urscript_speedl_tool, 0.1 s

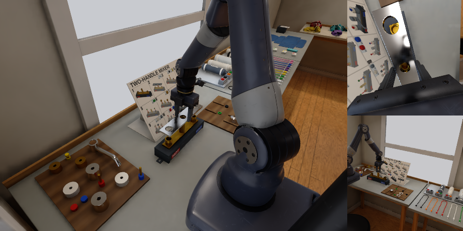R 58 506 658, 0 100 0, 81 0 -58, 53. Base. Camera 655, 2 61 79, 100 -3 0

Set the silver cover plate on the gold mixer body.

speedl(in_tool([0.001, 0.001, 0.012, 0.00, 0.00, 0.00]), a=5)
rq_move(158)
set_base([0.000, 0.000, 0.00])
